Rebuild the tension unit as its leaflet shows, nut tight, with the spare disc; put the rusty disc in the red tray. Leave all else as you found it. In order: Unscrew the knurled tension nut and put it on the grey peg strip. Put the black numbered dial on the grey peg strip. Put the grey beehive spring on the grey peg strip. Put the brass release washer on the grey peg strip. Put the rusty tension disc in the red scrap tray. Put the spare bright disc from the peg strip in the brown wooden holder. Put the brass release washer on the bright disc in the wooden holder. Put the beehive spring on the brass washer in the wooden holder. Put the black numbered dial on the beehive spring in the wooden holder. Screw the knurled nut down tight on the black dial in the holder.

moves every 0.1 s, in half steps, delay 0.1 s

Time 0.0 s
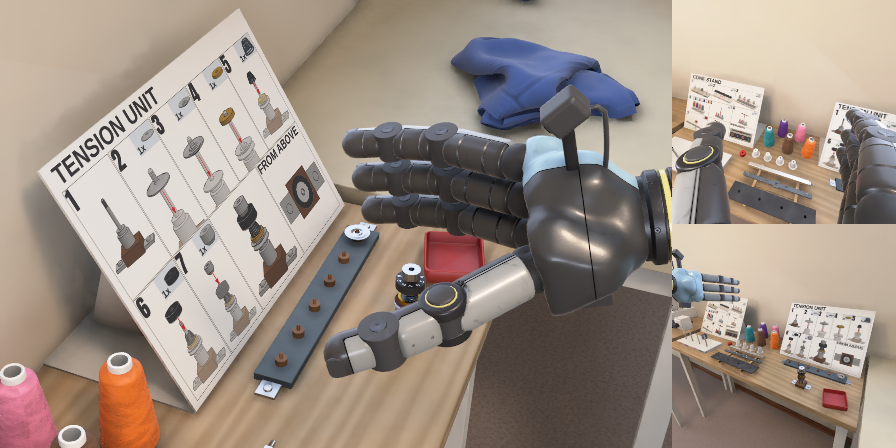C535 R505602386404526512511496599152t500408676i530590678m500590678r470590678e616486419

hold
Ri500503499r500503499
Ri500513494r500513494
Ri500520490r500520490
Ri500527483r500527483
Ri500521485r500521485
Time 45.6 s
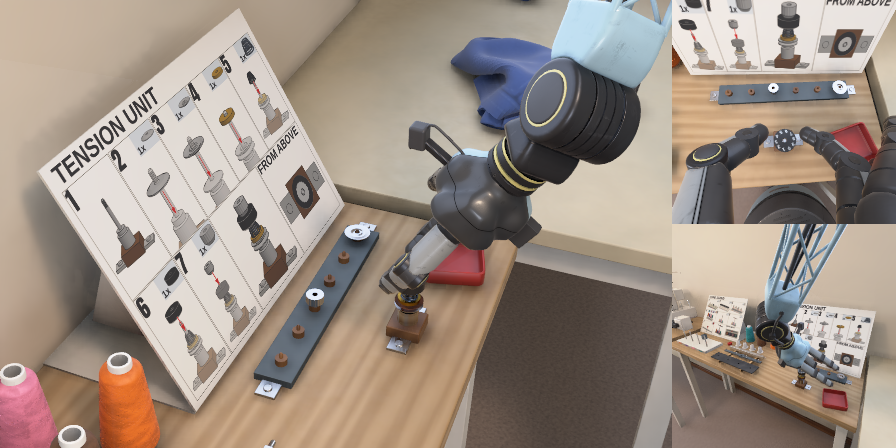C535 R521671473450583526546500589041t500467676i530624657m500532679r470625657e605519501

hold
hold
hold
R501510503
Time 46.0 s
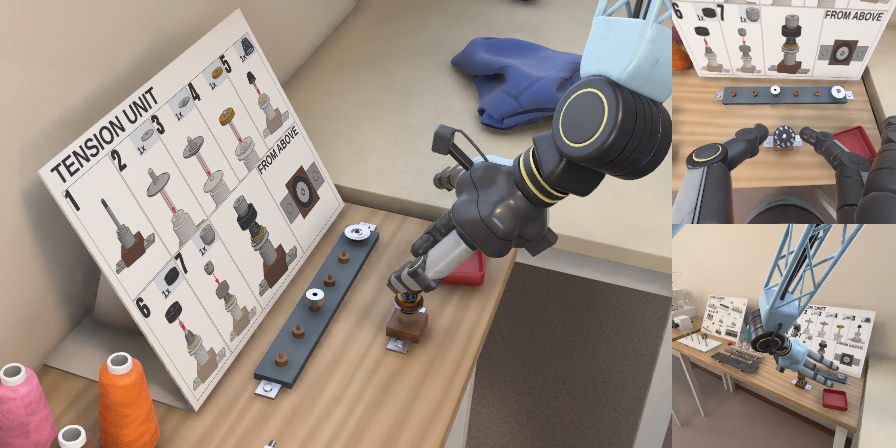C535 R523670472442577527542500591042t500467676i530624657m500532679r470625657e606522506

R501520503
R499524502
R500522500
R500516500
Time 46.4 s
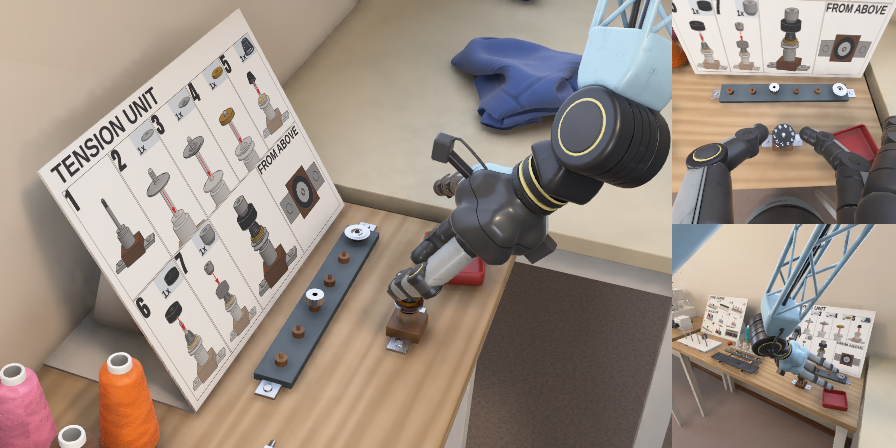C535 R523673472442577527542500591042t500467676i530624657m500532679r470625657e604526508

R500512500t500502500m500497500
Rt500506500m500493500
R500502500
R500502500t500505500m500495499
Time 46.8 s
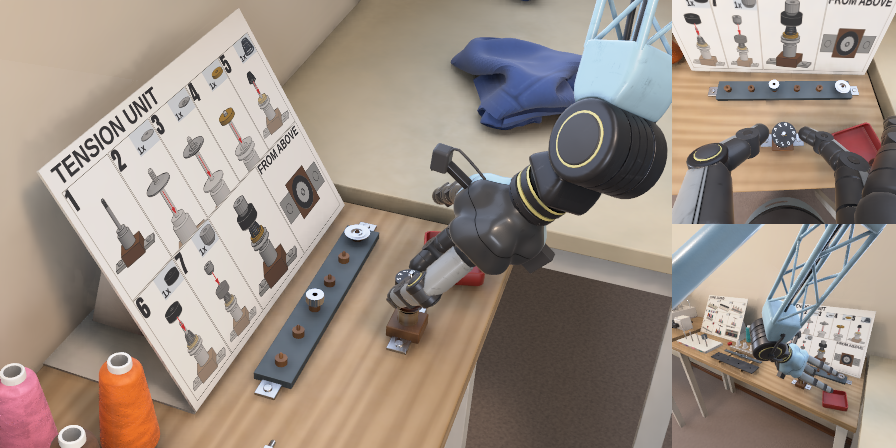C535 R523676472442577527543500591037t500469676i530624657m500529679r470625657e602529510

Rt500503499i500499501m500495498r500498502
Rt500504499i500493506m500493498r500493506
Rr500493506
Rt500504499i500492506m500493498r500492506
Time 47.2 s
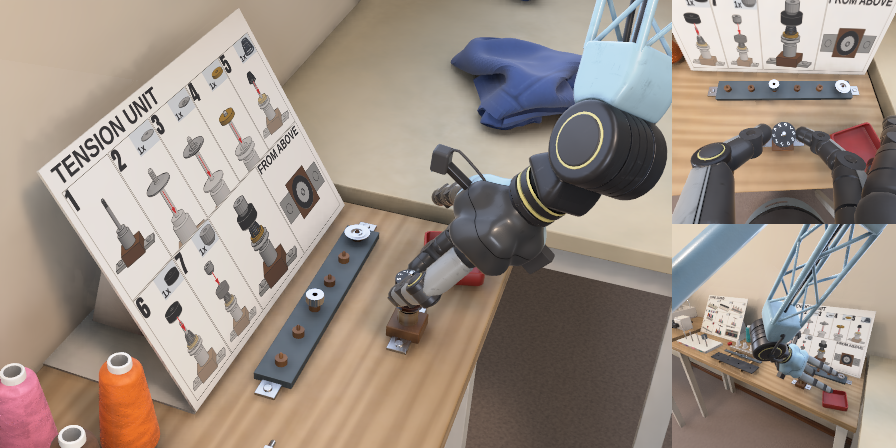C535 R523676472442577527543500591030t500472676i530623659m500525678r470623659e602529510

R500498500i500492506r500492506
R500488500i500492506r500492506
R500476500i500492505r500492505
R500456500
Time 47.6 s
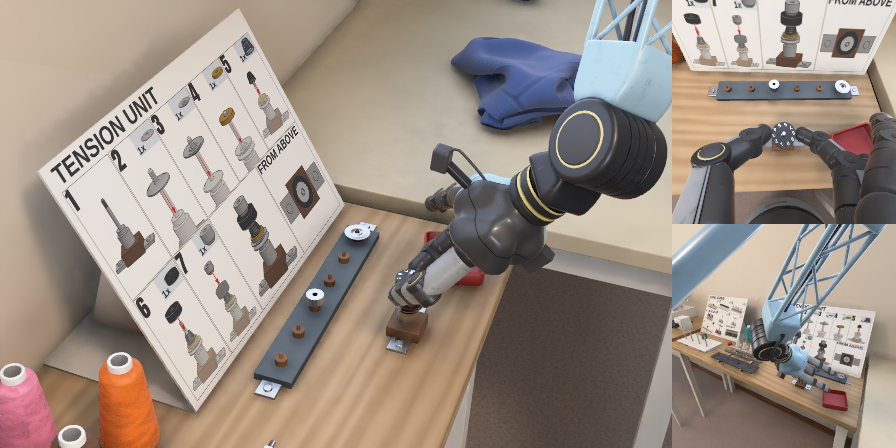C535 R523675472442577527543500590030t500472676i530612667m500525678r470613666e603528509

R493444495r500496502
R462454480i500498501r500498501
R430482465e457498470
R408514455500500500500
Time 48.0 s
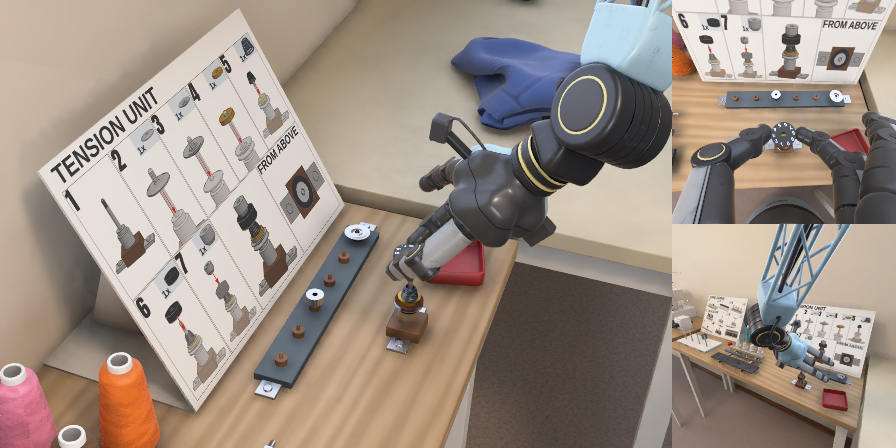C535 R521666471442577528543500590030t500472676i530607670m500525678r470607670e606518501

R408532455
R412544454
R415552458
R428554464
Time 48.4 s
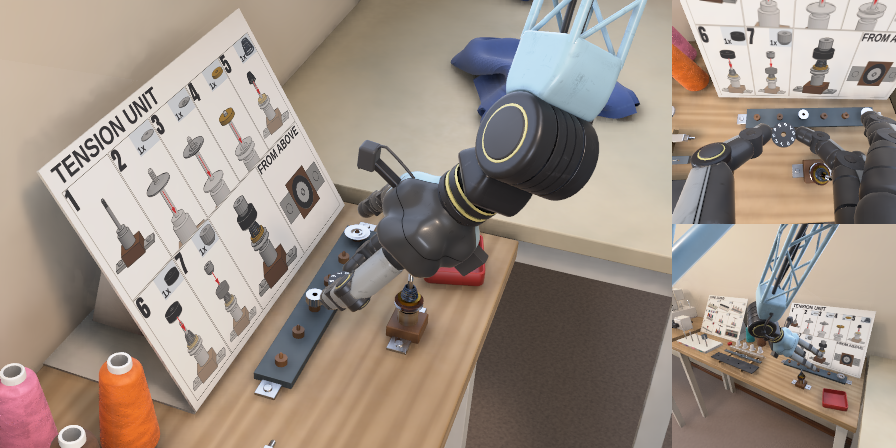C535 R502671462442577528543500590030t500472676i530606670m500525678r470606670e589527498

R440550471
R457540478
R471530486e469542504
R487518493e486528510
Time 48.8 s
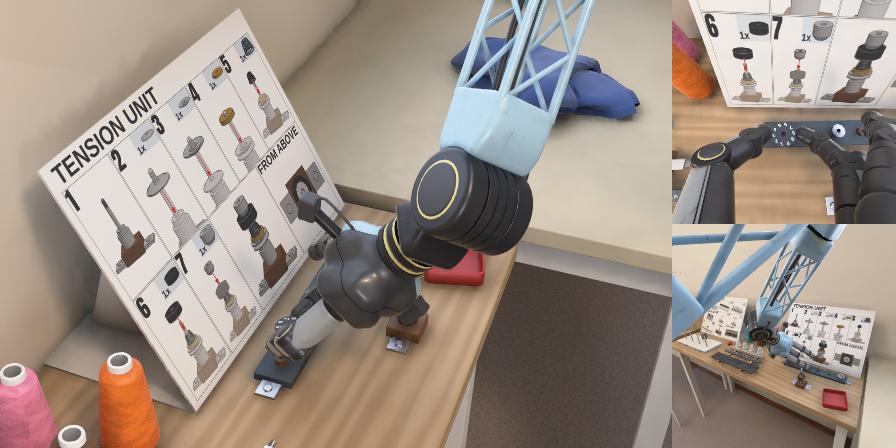C535 R489681456443577528543499590030t500472676i530606670m500525678r470606670e575539496

R499512497e494516506
hold
hold
hold
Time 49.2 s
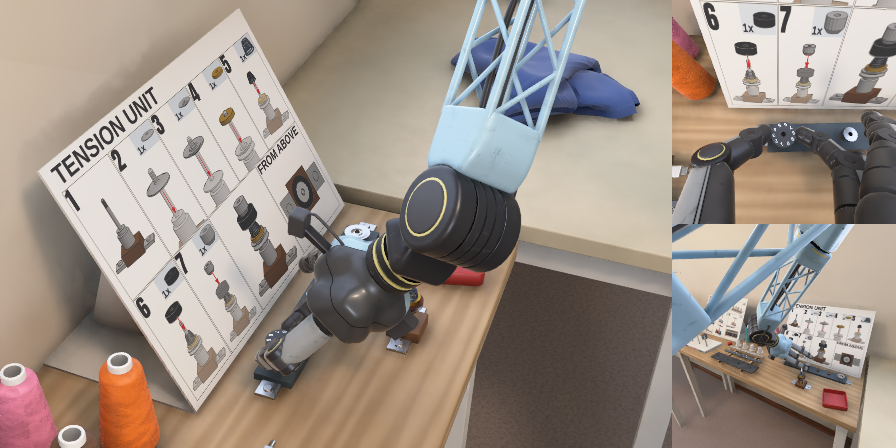C535 R488684455442577528543499590030t500472676i530606670m500525678r470606670e573543497

R500502500
R500506500
R500508500
R502508501
R500508500
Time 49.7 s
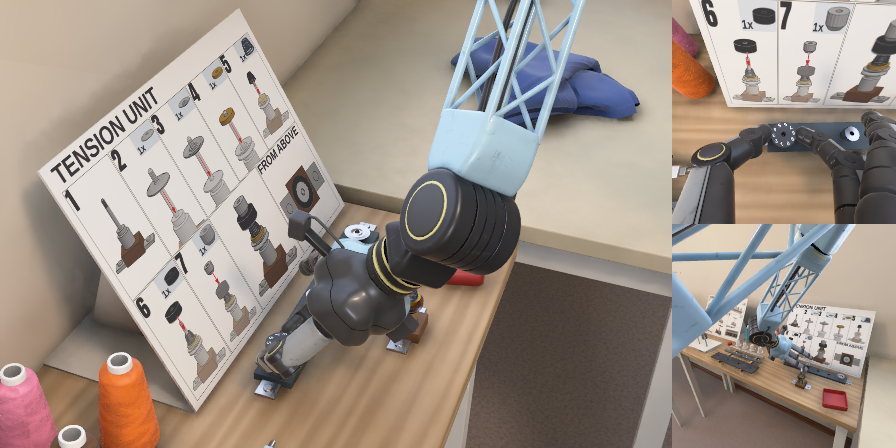C535 R488685455442577528543500590030t500472676i530606670m500525678r470606670e572544498

R500508500m500496499
R499508502t500501500m500498500
R499506502t500499500m500501500
hold
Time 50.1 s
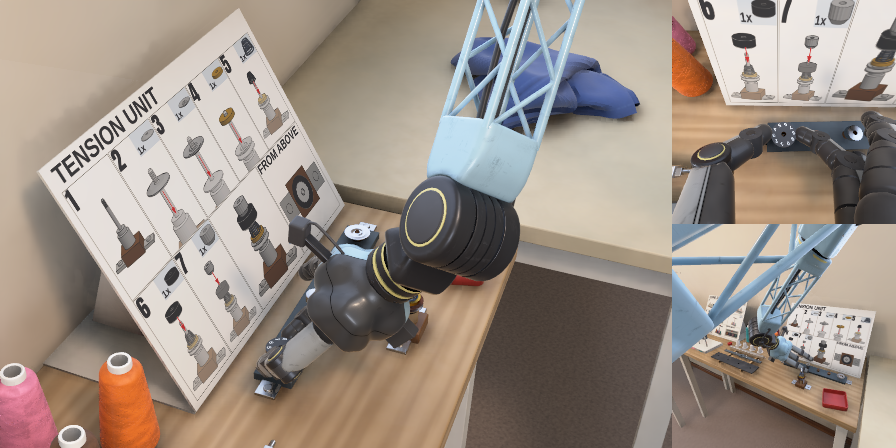C535 R488687455442577528543500591030t500472676i530606670m500525678r470606670e571545498

Rt500499500m500501500
Rt500499500
Rt500496500m500503500
Rt500496500m500504500
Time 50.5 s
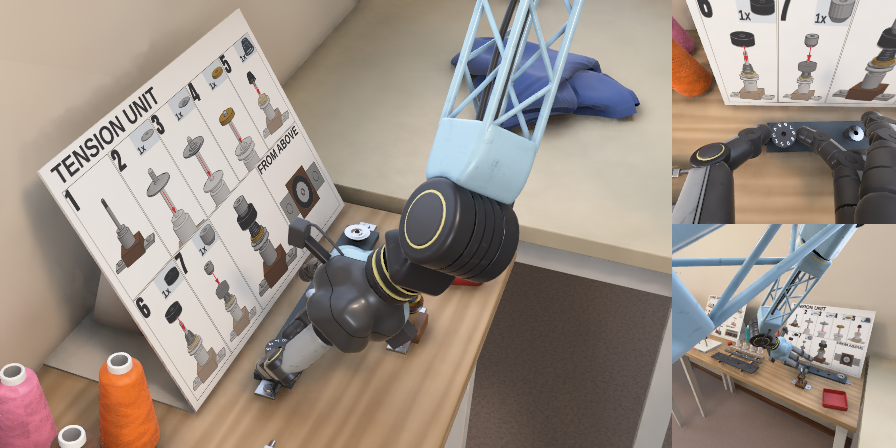C535 R488687455442577528543500590033t500470676i530606670m500527678r470606670e571546498

Ri500504497r500504497
Ri500511493r500511493
R502494501i500514490r500512492
R504482501i500513491r500511493
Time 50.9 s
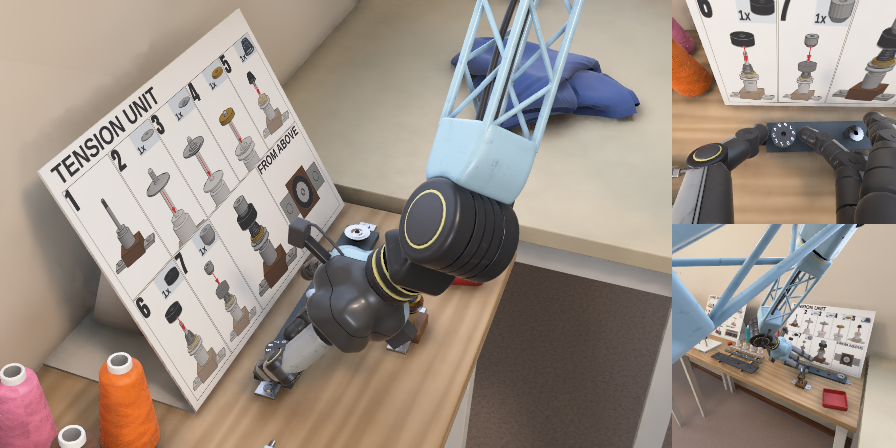C535 R488687455442577528543500590040t500467676i530608669m500530679r470608669e571546498

R513466505i500508494r500508493
R531450513i500505496r500506495
R550442522t500504500m500496500
R563434531500504500500t500506500m500494500
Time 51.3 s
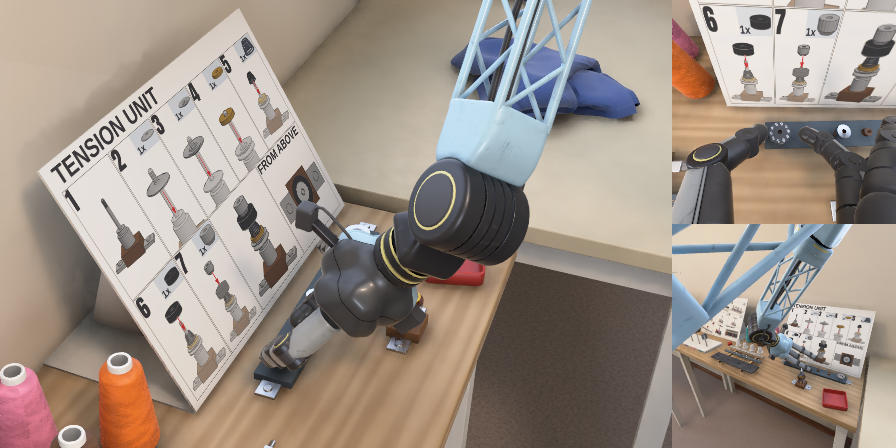C535 R491681457442577528543500590041t500467676i530623659m500531679r470622659e576539497

R570436535500508500500m500494500e578428502
R576440537500512500500t500502499m500498499
R582454539500514500500t500505499i500499500m500493498r500496503
R585474540500514500500t500503500i500502498m500499500r500501500
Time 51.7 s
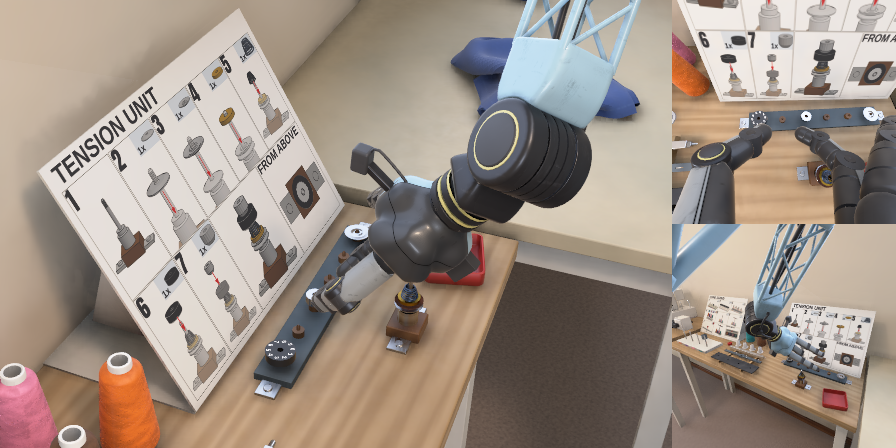C535 R504668463443576530547500588030t500472676i530623659m500525678r470624657e591525497

R580500539501514498500t500503499i500501499m500496499r500499501
R562530530501514498500t500501500m500502501r500503498e507518528
R540544518500514500500i500505496
R520542509500512500500t500499501
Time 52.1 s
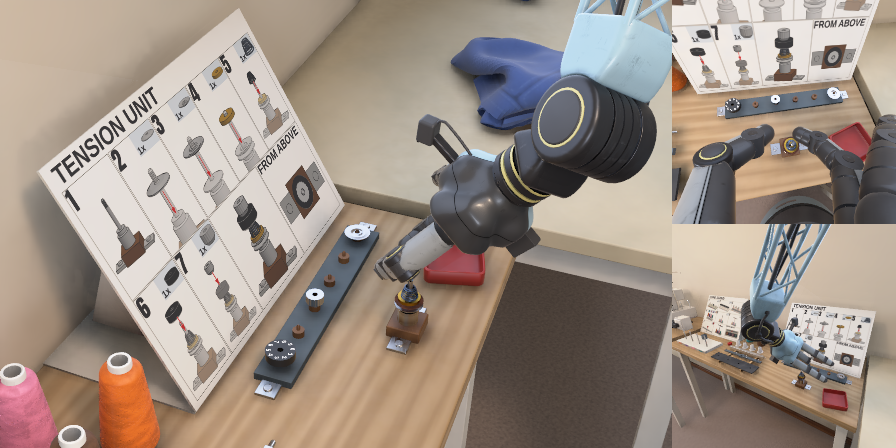C535 R520667470446576536555500583024t500475675i530621660m500522677r470624658e600520499

R509528505500508500500i500503497
hold
R502504501
hold
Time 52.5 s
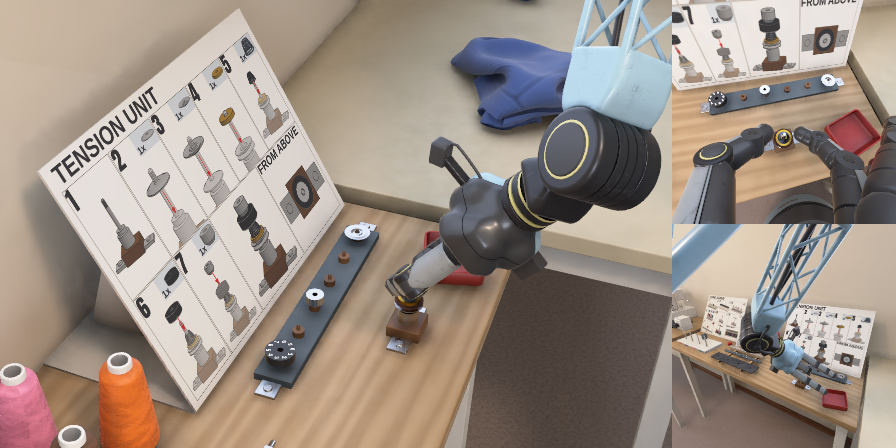C535 R523673472448576538560500580026t500474676i530624657m500523678r470625657e596527503

hold
R500510500
R500518500500502500500
R500524500
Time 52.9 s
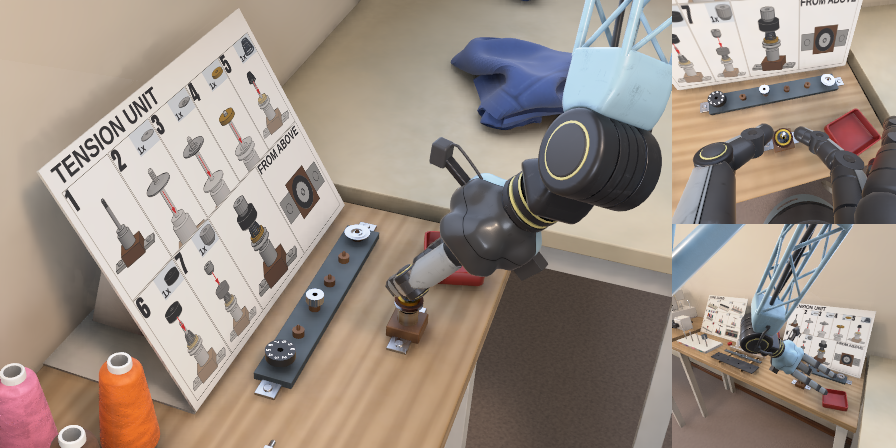C535 R523674472448576539560500580026t500474676i530625657m500523678r470625657e595527503

R500522500
R502516501
R500510500t500503500m500498500
R500506500t500506500m500495500
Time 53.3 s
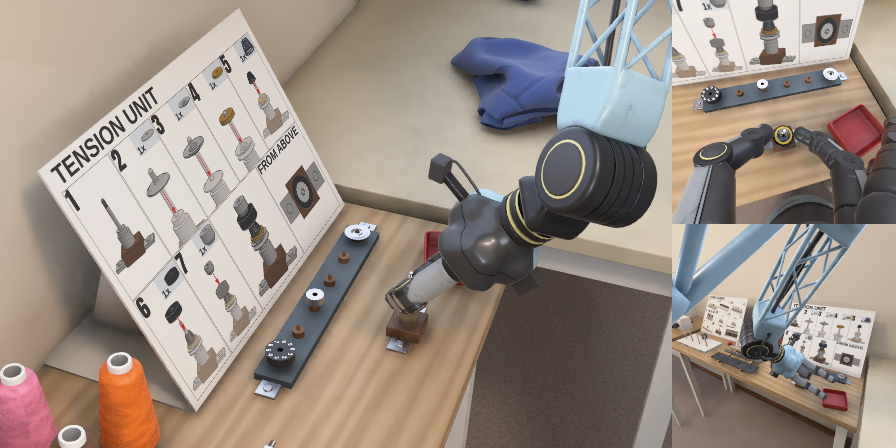C535 R524678472449577539561500579026t500474676i530625657m500523678r470625657e592532505

Rm500495500
R500502500t500506500m500495500
Rt500502499m500498499
Rt500505498i500496504m500493497r500497503
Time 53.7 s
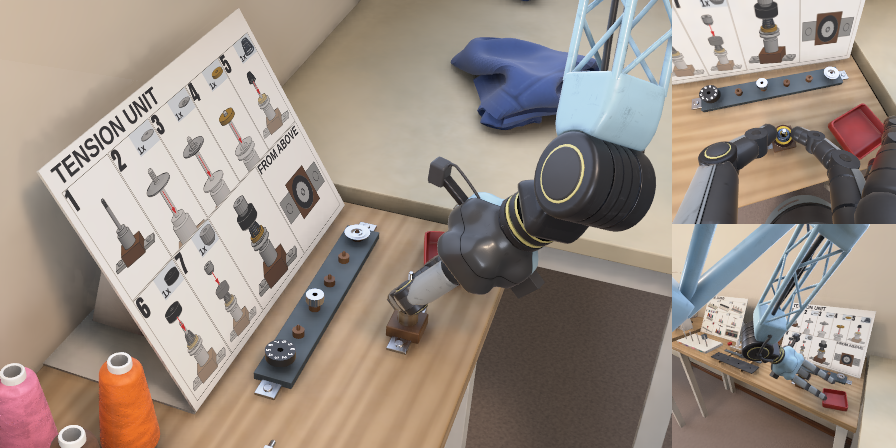C535 R523679472449576539561500580016t500479676i530625657m500519678r470625657e591533506

Rt500503499i500493506m500495498r500494505
R500498500i500493506r500494505
R500488500r500495504
R500474500i500495503r500494504
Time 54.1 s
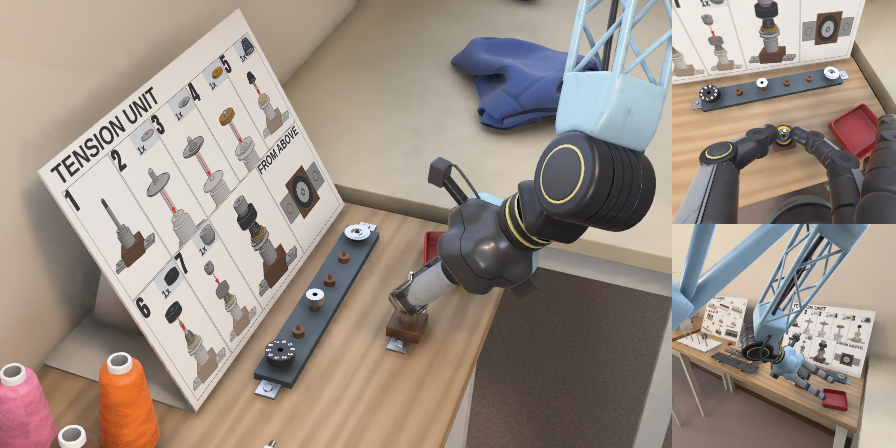C535 R523679472449576539561500580014t500480676i530619662m500518677r470620661e591533506

R500452500i500496503r500494504
R499434504i500496503r500494504e550430467
R488422521i500496503e566422464
R474430544e568432469
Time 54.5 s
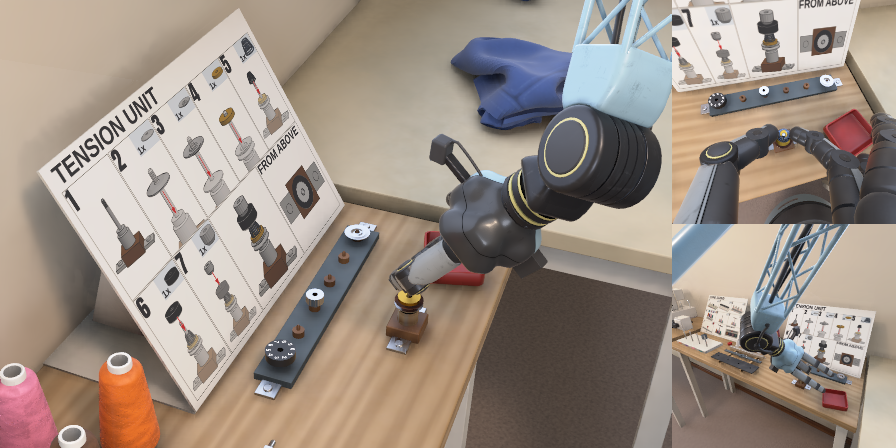C535 R523670472449576539561500580014t500480676i530614666m500518678r470613666e597523501

R457474568e540478501
R448522581e506528538
R447558585t500503499r500499501e481564561
R451570578i500498501m500495499r500498502e476574564
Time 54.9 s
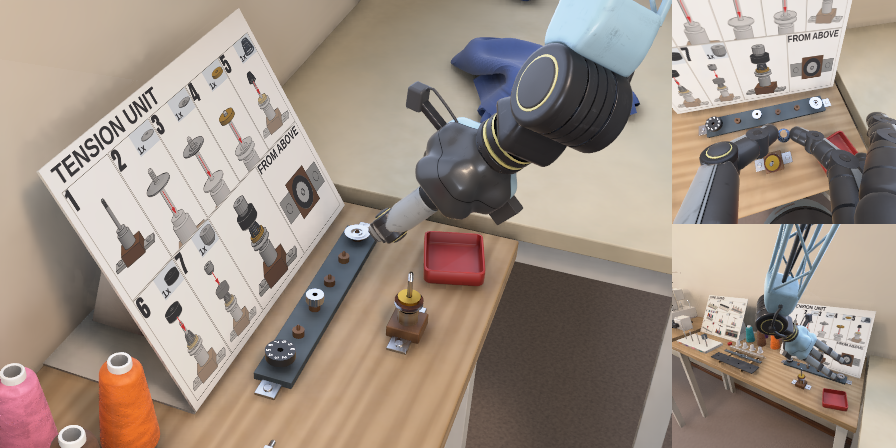C535 R516664484449577539561500579014t500480676i530611668m500517678r470611667e605518500

R460570565t500504499i500497502r500496502e474576557
R468566555i500497502r500496502e476570549
R478552539i500497502r500497502e482556538
R485538524m500494498r500498501
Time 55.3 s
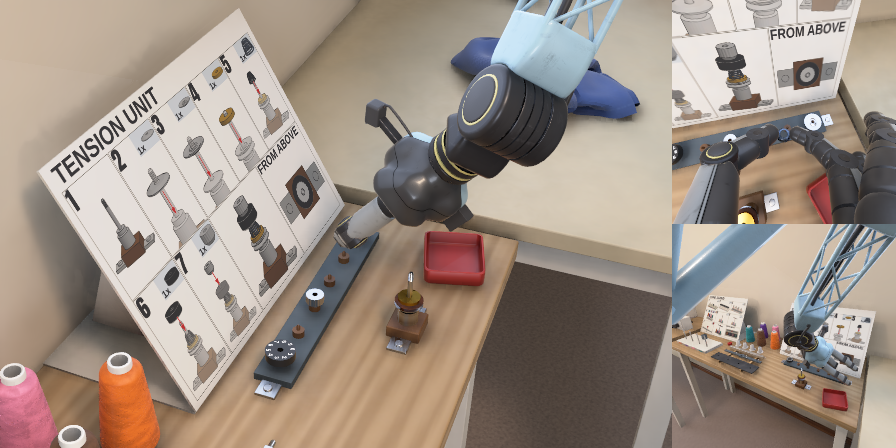C535 R508678498449577539561500579013t500481676i530608669m500517678r470607670e600532512

R492524512
R497514503
hold
hold
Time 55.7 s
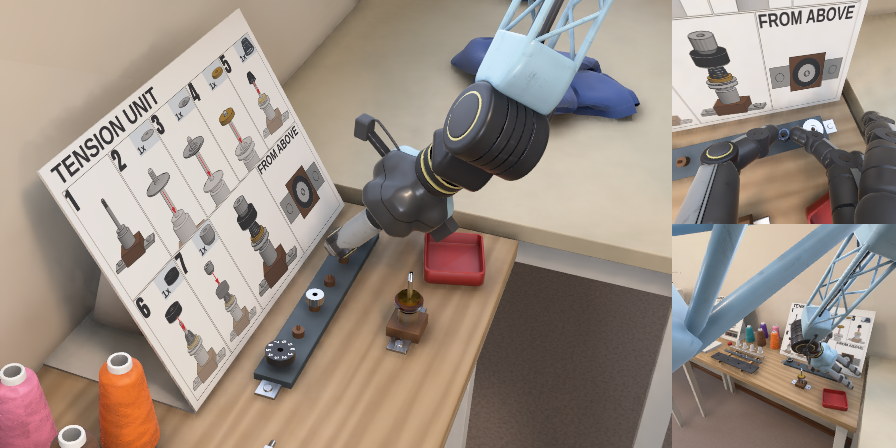C535 R505684502449577539561500580013t500481676i530607670m500517678r470605671e598538515

hold
hold
R499500497
R499502497
R499504497
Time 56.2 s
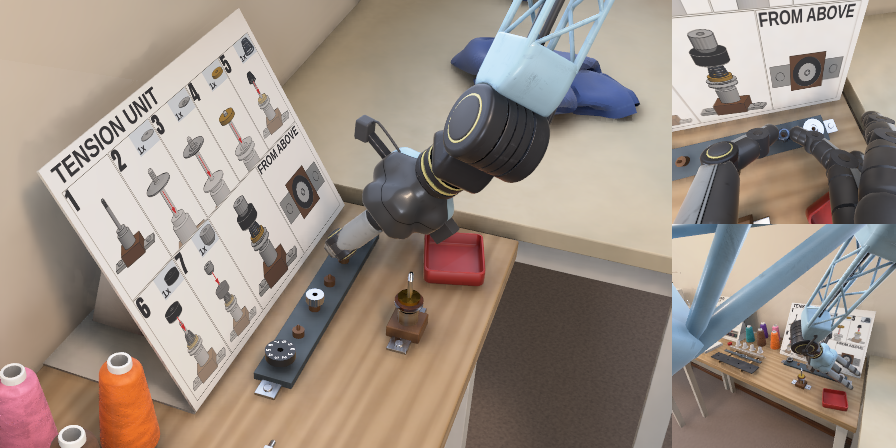C535 R505684502449576539561500580013t500481676i530607670m500517678r470605671e598538515

R500506500
R500508500
R500508500
R500508500t500503499i500499500m500495499
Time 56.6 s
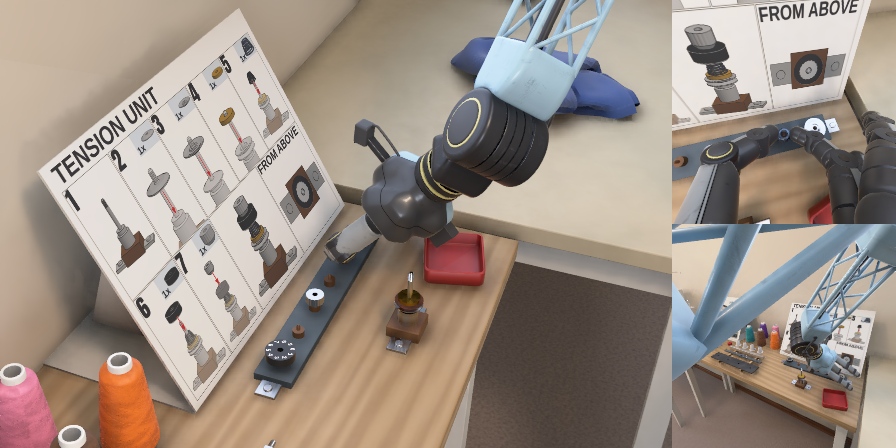C535 R505685501449576539561500580013t500481676i530607670m500517678r470605671e598539516

R500508500t500501500m500498500
R500508500t500499500i500501500m500501500
hold
Rt500499500
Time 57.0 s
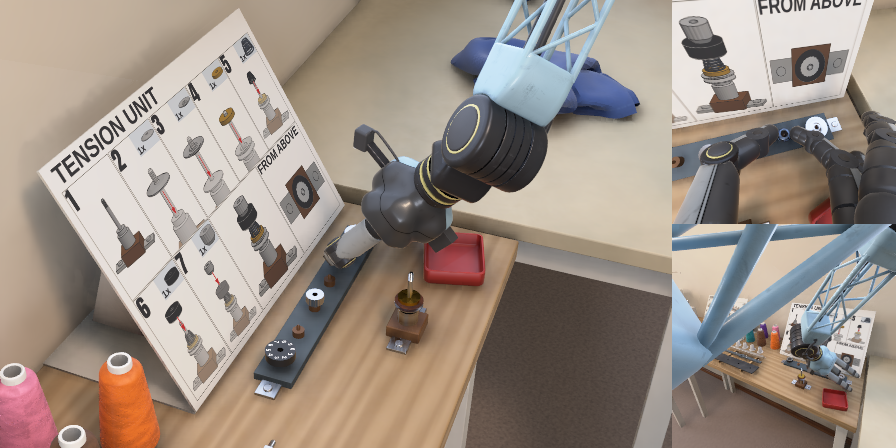C535 R505687501449576539561500580015t500480676i530607670m500519679r470605671e597541516

Rt500499500i500499500m500501500
Rt500497500m500503500
Rt500495500i500506496m500505500r500506496
Ri500512492m500504500r500512492
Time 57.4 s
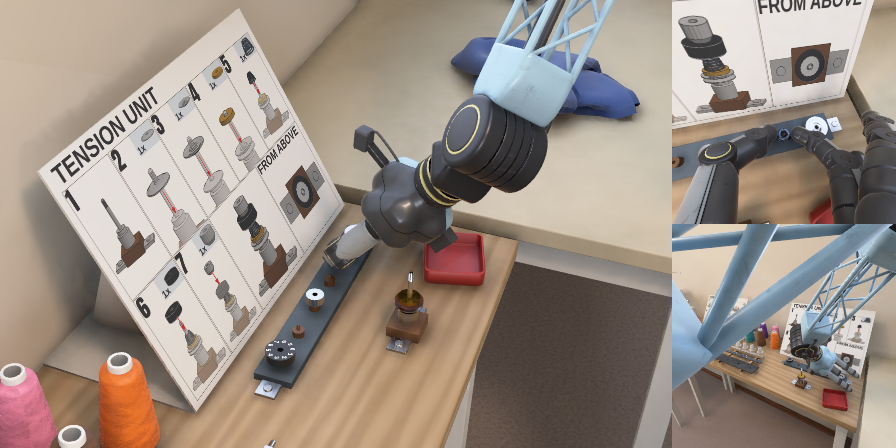C535 R505687501449576539561500580018t500479676i530606671m500520678r470605671e597541517

Ri500514490r500512492
R500496500i500511491r500510493
R500480500i500507494r500508494
R500466500r500506495
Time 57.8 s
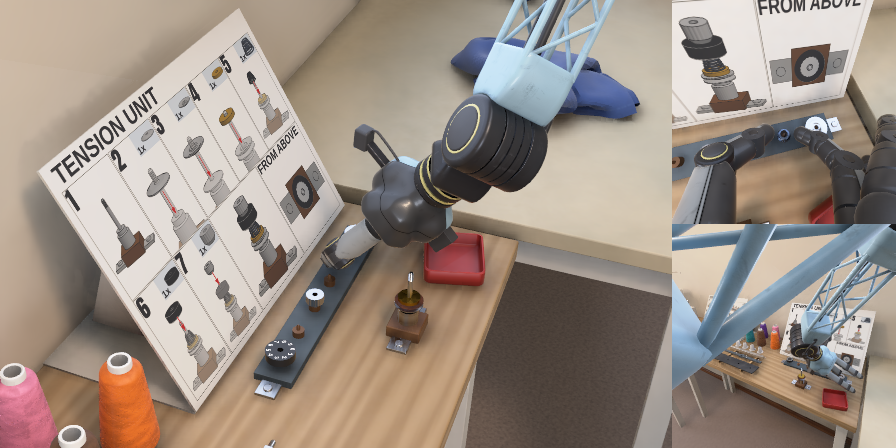C535 R505686501449576539561500580026t500475676i530621660m500524678r470619661e597541516

R501462498i500502498
R501470498r500502498
Ri500501499
hold
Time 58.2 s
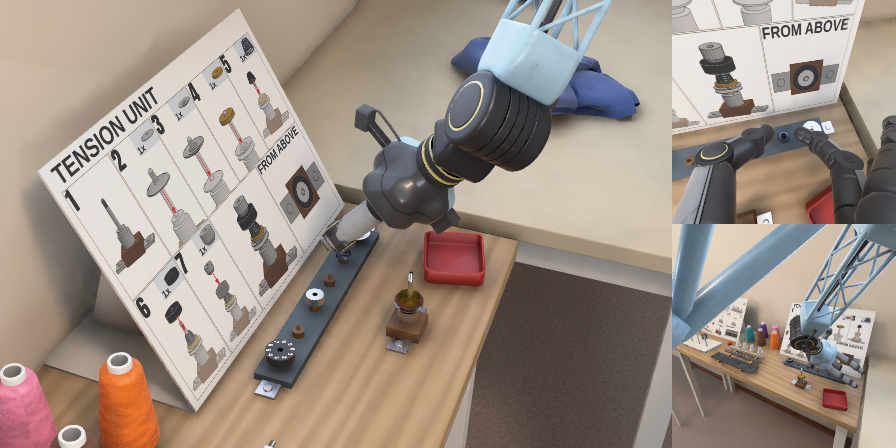C535 R505680501449576539561500580026t500475676i530624658m500524678r470624657e599535513

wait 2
Rt500498500m500501500
Rt500487504m500513503
Rt500464507m500536506
Rt500449503m500555502
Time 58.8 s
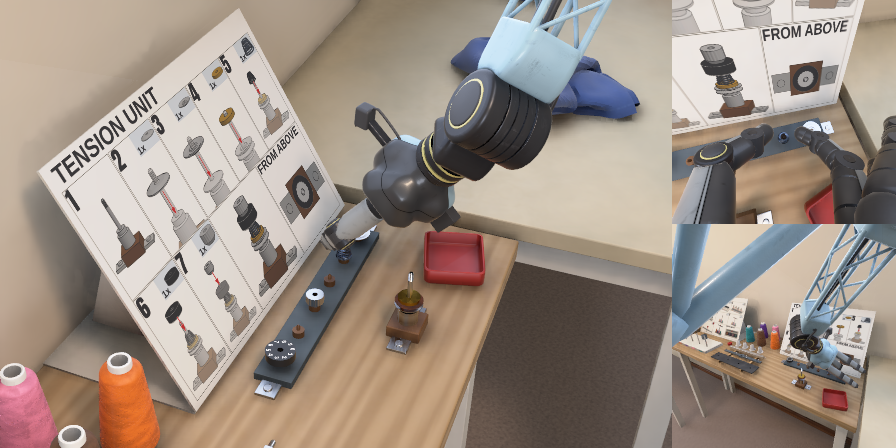C535 R505680501449576539561500580032t500472677i530624657m500527679r470624657e600534513

Rt500446496m500552496
Rt500463493
Rm500514495
Rt500491497
